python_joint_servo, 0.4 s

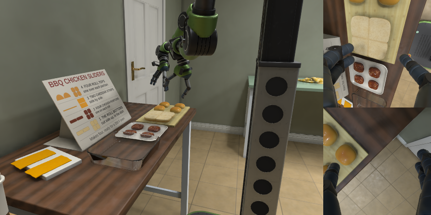R joints 40 43 24 16 -111 -9, 515 -479 139, 18 32 -93, 78 -62 -6, 126, tips 0 -75 146, 12 74 147, -12 74 147. L joints -62 12 82 18 -103 65, 311 -183 158, 34 1 -94, -94 -2 -34, 77, tips 0 47 146, 12 -47 147, -12 -47 147. Torso joints 845. Base. Camera -20 922 401, 33 -90 -27, -94 -34 0
right.servo_j([0.692, 0.742, 0.419, 0.287, -1.937, -0.154])
right.gripper.move(0.126)
right.move_thumb(0.000, -0.075, 0.146)
right.move_index(0.012, 0.074, 0.147)
right.move_middle(-0.012, 0.074, 0.147)
left.servo_j([-1.076, 0.207, 1.430, 0.312, -1.792, 1.139])
left.gripper.move(0.077)
left.move_thumb(0.000, 0.047, 0.146)
left.move_index(0.012, -0.047, 0.147)
left.move_middle(-0.012, -0.047, 0.147)
torso.move(0.845)
base.move(0.000, 0.000, 0.000)

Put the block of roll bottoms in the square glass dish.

right.servo_j([0.692, 0.744, 0.415, 0.286, -1.935, -0.155])
left.servo_j([-1.027, 0.234, 1.173, 0.351, -1.623, 1.016])
left.gripper.move(0.078)
left.move_thumb(0.000, 0.048, 0.146)
